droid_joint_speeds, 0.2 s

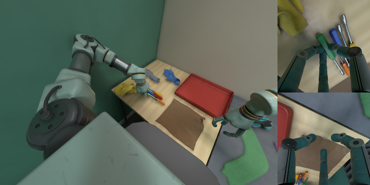R joints 99 36 -112 103 -112 86 50, 492 -176 106, 0 0 -100, -99 16 0, 40, tips 0 -28 147, 24 14 147, -24 14 146. L joints 97 58 -126 119 -138 65 53, 465 309 33, 29 -1 -96, 96 -3 29, 7, tips 0 20 146, 6 -5 146, -5 -5 146. Torso joints 364. Base. Camera 85 50 594, 49 41 -77, 64 -77 0

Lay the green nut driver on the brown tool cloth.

[0.00, 0.00, 0.00, 0.00, 0.00, 0.00, 0.00, 0.72, 0.000, 0.000, 0.000, 0.000, 0.000, 0.000, 0.000, 0.000, 0.000, 0.05, 0.03, 0.01, 0.03, 0.03, 0.04, -0.04, 0.98, 0.000, 0.000, 0.000, 0.000, 0.000, 0.000, 0.000, 0.000, 0.000, 0.000, 0.000, 0.000, 0.00]
